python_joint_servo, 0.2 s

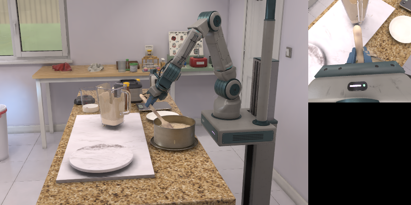R joints -19 17 16 118 -55 56 -62, 502 123 191, 41 -47 -78, -74 -68 2, 20. Torso joints 598. Base. Camera 697 1783 669, -13 -95 -27, -99 13 -1
arm.servo_j([-0.337, 0.291, 0.276, 2.065, -0.963, 0.974, -1.079])
arm.gripper.move(0.020)
torso.move(0.598)
base.move(0.000, 0.000, 0.000)

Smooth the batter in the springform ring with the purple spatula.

arm.servo_j([-0.330, 0.335, 0.238, 1.991, -0.860, 1.105, -0.962])
arm.gripper.move(0.000)
